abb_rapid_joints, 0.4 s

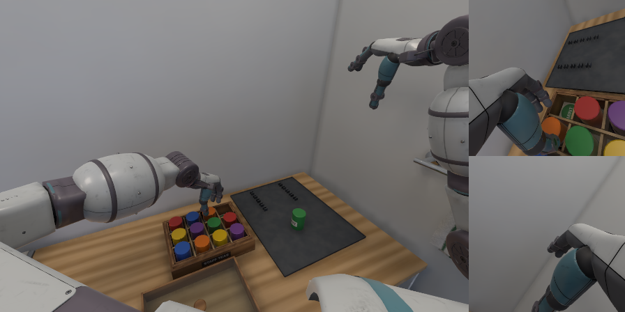R joints 90 -4 -22 109 15 -94 14, 788 99 540, 52 24 -82, 74 35 57, 119, tips 21 -14 152, 30 130 154, 6 130 155. L joints 94 91 -79 111 70 -41 23, 631 548 116, 0 1 -100, -100 8 0, 56, tips 21 -20 153, 34 -96 155, 9 -96 155. Torso joints 408. Base. Camera 62 257 663, 83 28 -48, 30 -95 -3
T_ROB_R: MoveAbsJ [90.4,-4.4,-21.6,109.2,14.5,-93.7,13.9], vmax, fine, tool0;
T_ROB_R: g_MoveTo 119.0;
T_ROB_R: Set_thumb [21.3,-13.6,151.9];
T_ROB_R: Set_index [29.9,129.6,153.6];
T_ROB_R: Set_middle [5.8,130.3,154.5];
T_ROB_L: MoveAbsJ [93.9,91.3,-78.8,110.9,70.5,-41.4,23.3], vmax, fine, tool0;
T_ROB_L: g_MoveTo 55.7;
T_ROB_L: Set_thumb [21.3,-20.0,153.4];
T_ROB_L: Set_index [33.9,-96.1,154.9];
T_ROB_L: Set_middle [8.8,-96.3,154.9];
Set_torso [408.2];
Set_base [0.0,0.0,0.0];

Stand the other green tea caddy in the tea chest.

T_ROB_R: Set_thumb [21.2,-13.5,151.9];
T_ROB_R: Set_index [30.0,129.5,153.6];
T_ROB_R: Set_middle [5.7,130.2,154.5];
T_ROB_L: MoveAbsJ [93.5,84.8,-75.9,115.5,63.5,-47.3,31.7], vmax, fine, tool0;
T_ROB_L: g_MoveTo 55.4;
T_ROB_L: Set_thumb [21.4,-19.6,153.4];
T_ROB_L: Set_index [33.9,-95.5,154.9];
Set_base [0.1,0.0,0.0];
